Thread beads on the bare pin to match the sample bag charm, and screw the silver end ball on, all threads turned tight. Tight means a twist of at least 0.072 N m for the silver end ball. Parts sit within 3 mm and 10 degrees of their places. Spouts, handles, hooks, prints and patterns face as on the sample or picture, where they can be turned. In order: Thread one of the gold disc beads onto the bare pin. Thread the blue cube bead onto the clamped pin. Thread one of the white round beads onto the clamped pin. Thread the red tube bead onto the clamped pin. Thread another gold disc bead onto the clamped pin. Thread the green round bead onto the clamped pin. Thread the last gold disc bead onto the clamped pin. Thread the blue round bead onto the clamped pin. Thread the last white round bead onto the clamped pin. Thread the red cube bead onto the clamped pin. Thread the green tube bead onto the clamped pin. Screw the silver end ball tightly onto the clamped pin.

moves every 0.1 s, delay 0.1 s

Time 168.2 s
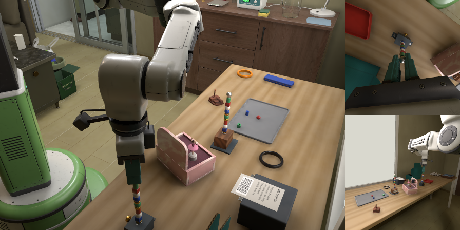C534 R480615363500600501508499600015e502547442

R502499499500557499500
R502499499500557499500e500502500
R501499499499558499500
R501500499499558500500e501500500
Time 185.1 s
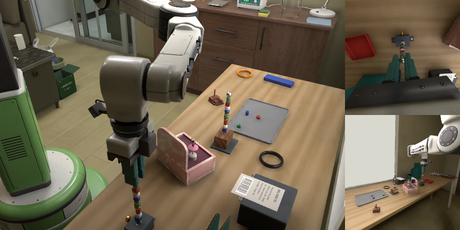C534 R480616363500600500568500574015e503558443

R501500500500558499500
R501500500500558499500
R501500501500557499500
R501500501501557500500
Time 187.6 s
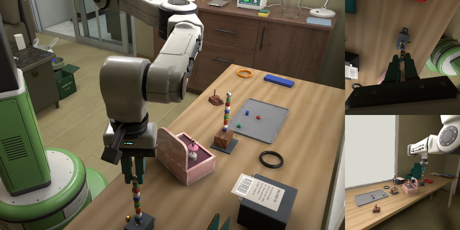C534 R480616364500600500400500504015e503557443

hold
R499500500500498500500
R499500500500481499500
R500500500500459499500
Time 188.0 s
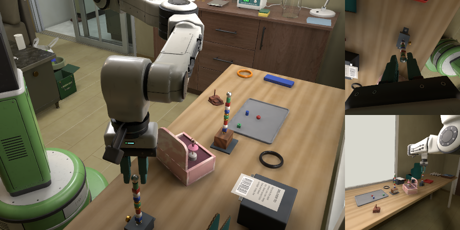C534 R481616364500600500400500500022e503557443

R500500500500446500500e500499500
R500500500499443500500
R500499500499442500500
R500499500500442500500
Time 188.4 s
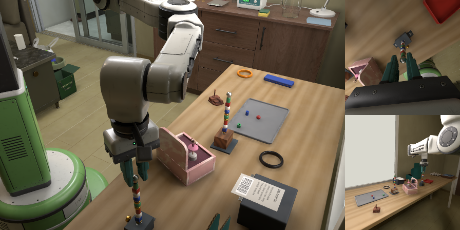C534 R480616363501600500428500431022e503557443

R500500500500442500500e499500499
R499500500500442500500
R500500500500442500500
R500500500500443500500e499500499
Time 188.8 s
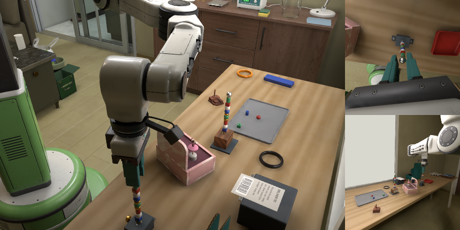C534 R480616363500600500503500400022e503558443

R500499500500443500500
R500499500500442500500
R500501501500442500500e501501501
R500500500500442500500
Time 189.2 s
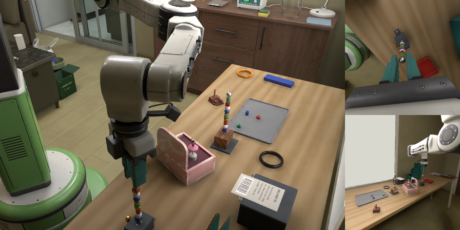C534 R481616363500600500576500435022e503558443

R500499500500442500500
R499499500500442500500e500499500
R499500501500443500500
R500500500500443500500
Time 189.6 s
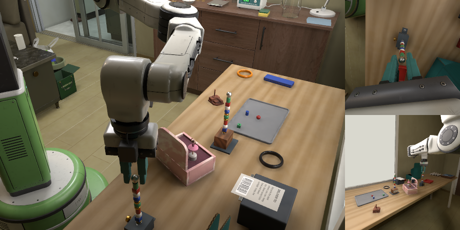C534 R480616363500600500599500513022e503558443

R500499500500442500500e500499500
R500500500500442500500
R500500500500442500500
R500500500500442500500
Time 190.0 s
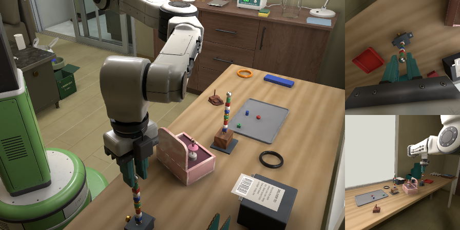C534 R480616364500600500548500588022e503559443

R500500500500442499500e500499501
R500500500500442500500
R500499500499443500500
R500500500500443500500
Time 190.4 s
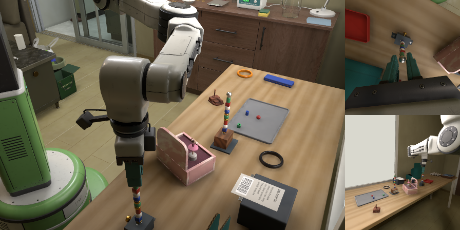C534 R481616363500600500467500595022e503559443

R500499500500442500500e500501501
R500500500500443500500
R500500500500461500500
R499500500500483500500
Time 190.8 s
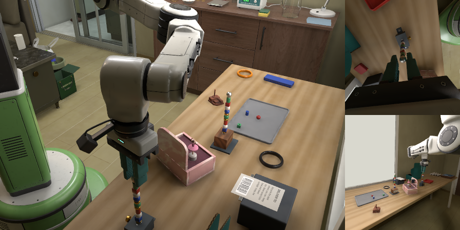C534 R481616363500600500412500548022e503560443

hold
R500499500500500500488
hold
hold
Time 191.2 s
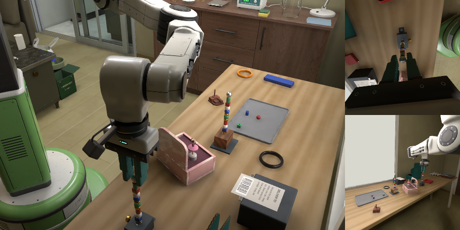C534 R480616363500600500411500545022e503560443

hold
R501500500
hold
R501500500499502499500
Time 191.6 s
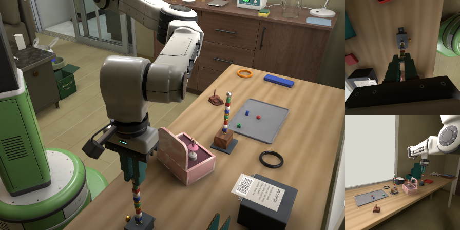C534 R480616363500600500411500545015e503560443

R501500500500519499500e501495501
R501500500500541500500
R501500500500554500500
R501500500500557500500
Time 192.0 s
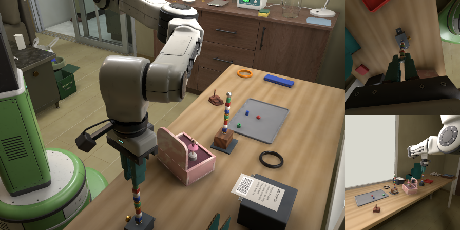C534 R480616363500600500442500581015e503560443

R501500500500558499500e501497501
R501500500500559499500
R501500500500559500500
R501500500501558500500e499498500
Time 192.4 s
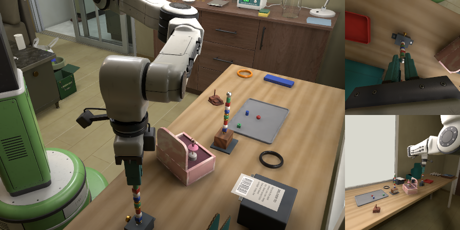C534 R480616363500600500522500598015e503559443

R501500500501558499500
R501500500500558499500
R501500500500558500500e501498501
R501500500500558500500
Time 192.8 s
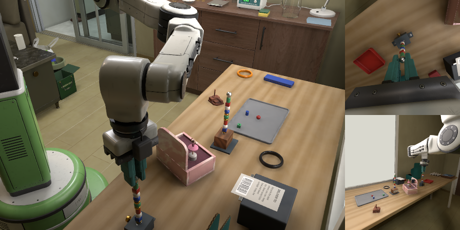C534 R480616363500600500591500540015e503558443

R501500501500558500500
R501500501500558499500e501496500
R501500501500558499500
R501500501501558499500
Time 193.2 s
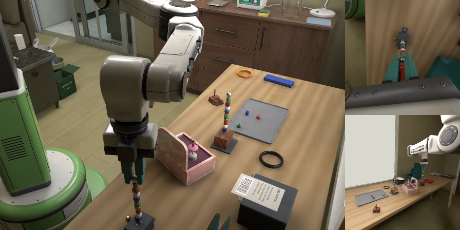C534 R480616363500600499595500469015e503558443

R501500501501558499500
R501500500501558500500e499498500
R501500500500558500500
R501500500500558500500
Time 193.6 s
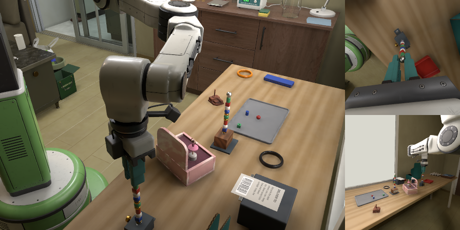C534 R480616363500600500541500409015e503558443

R502500500500558499500e500499500
R502500500500558499500
R502500500500558499500e501497501
R501500500500558500500
